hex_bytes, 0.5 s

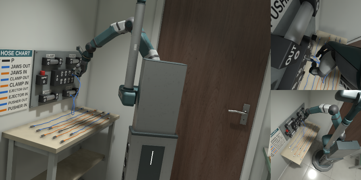R -399 301 1930, -62 71 -33, 34 62 71, 11, tips 17 28 107, 18 66 107, 6 43 74. Base. Camera 602, 3 18 98, 99 -15 0

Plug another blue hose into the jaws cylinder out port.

3F47F261B80F7CB6C4E26800800800800800800800800800800800800
